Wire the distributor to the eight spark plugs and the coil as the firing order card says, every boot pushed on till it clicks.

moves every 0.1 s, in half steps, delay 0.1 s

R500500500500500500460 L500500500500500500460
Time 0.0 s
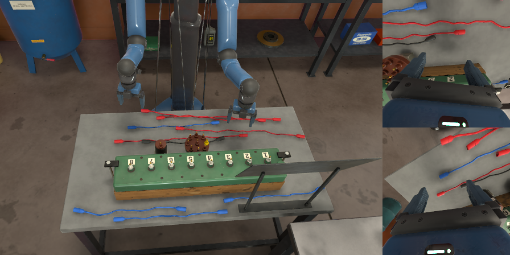C552 R445766489500600500598500482094e446733565 L573766465500600500598500481094e559730540

R499498499500496500460 L500498500500502500460
R497498494500490500460 L501498499500506497460
R496508487503478500460 L506510497501514496500
R493526479503466500460 L509528497503522494460
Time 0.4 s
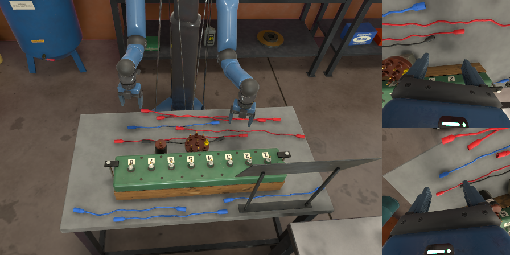C552 R444767488500600501600500490063e446732563 L573767464502600501597499476066e559730539

R489540472507452502473 L511542500506530492470
R488546467511442503500 L511550503509538489500
R485542470514438506500 L513546507516540488500
R484534474520438509500 L512534513520538486500
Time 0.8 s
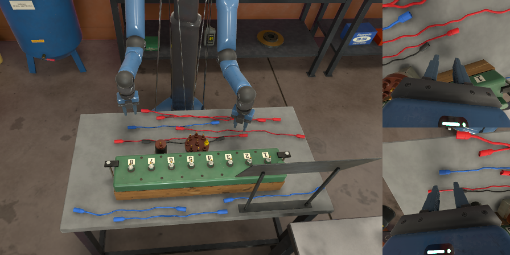C552 R442776481496600508595501531036e445729555 L576777465510599507587495451036e558730539

R483524480522438515500 L512520516522534485500
R483516483522440517500 L511514520523532483500
R481512483522440520500 L512510521524534482500
R479512481521440524500 L514510520524534479500
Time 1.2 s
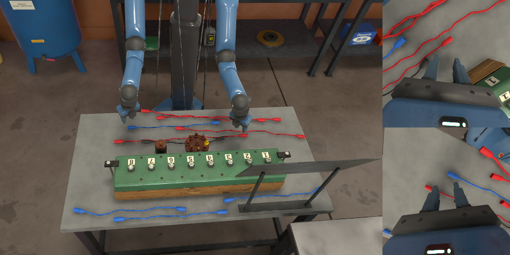C552 R438780477481596519575502566036e447724547 L578780468523596518573495432036e557729537

R481514480516440526500 L512514519522534479500
R481516477514440526500 L512518516519534479500
R479518476511440526500 L514518514516534476500
R479518473508440526500 L515518513513536476500
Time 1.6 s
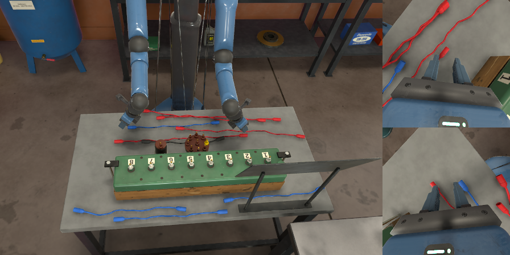C552 R433785472451586514531502595036e453719541 L582784472547585523549497413036e553730538

R479514473505438526500 L514516514512538478500
R482512473502438526500 L512514513510536476500
R484512474500440525500 L514512512509534475500
R486512474497442525500 L513514510509534475500
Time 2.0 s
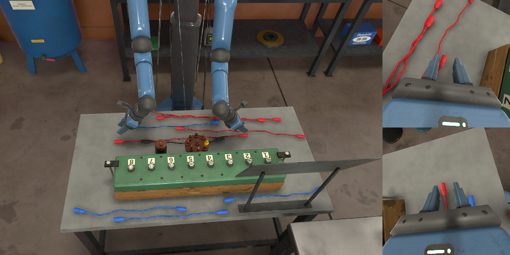C552 R429788465434575489485500599036e455724548 L585788475567573514523498403036e550733545

R489518480495452521500 L508522509506528480500
R493528484494464517500 L507530507503520486500
R496526490496478510500 L503526503502510493500
R497518494497490503500 L501516501500504497500
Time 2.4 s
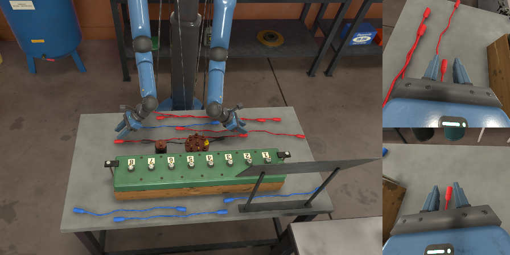C552 R427793462431565468458499591036e454728554 L586793476576565505507500400036e549735550

R499510499 L501506499
L500502500
hold
hold
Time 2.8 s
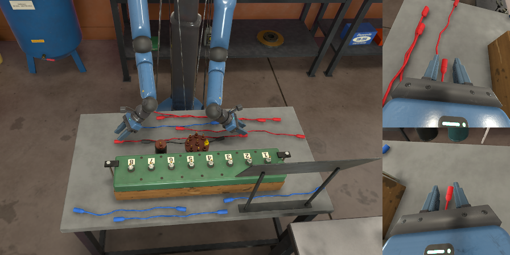C552 R427794461432565467456500590036e454728555 L587794476576564505506500400036e549735550

hold
R499506501497502500500 L500506500
R499514504496504499500 L500514500
R500524503492508497500 L500526500
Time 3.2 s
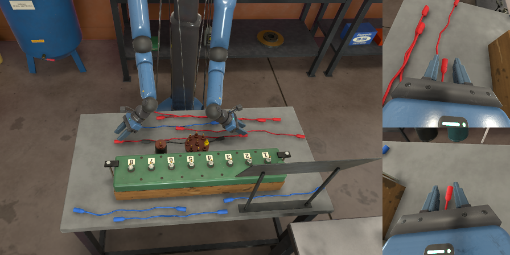C552 R427795462431565467457501590036e454728555 L586795476576564505506500400036e549735550

R500532503490510496500 L500534500501498499500
R501534501490510496500 L500538500
R500532497489510497464 L499534499500500500464
R500522497493508498500 L499524501
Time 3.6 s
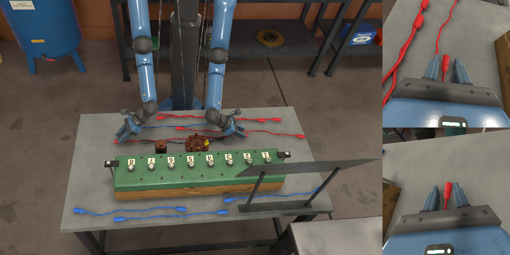C552 R427802462431564467464509593036e455726551 L586802476577564506507500400036e549733546

R501512499496504499500 L500512500
R501504501 L500504500
hold
hold
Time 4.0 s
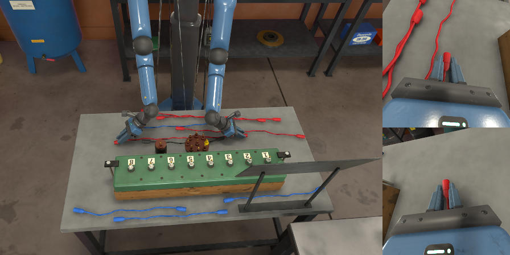C552 R427804462430564467467512594017e456723547 L586805476577564506507500400018e549733544

hold
R500496500 L500496500
R500490500 L500492500
R500484500 L501484501
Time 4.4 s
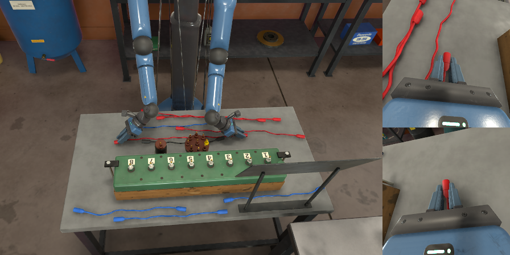C552 R427804462430564467467512594017e456723547 L586804476577564506507500400018e549733545

R500478500 L501476501
R500474500 L500474500
R499478501 L500480500
R499488501 L501488501
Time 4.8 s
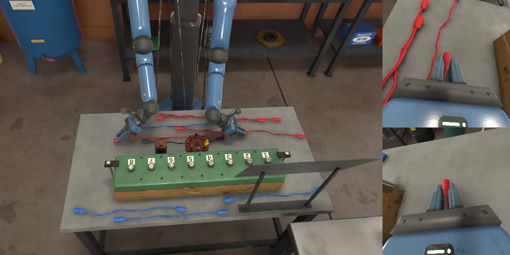C552 R427799462430564467467512594017e455726551 L586800476577564505507500400018e549734547

hold
R500500500 L500500500
hold
hold
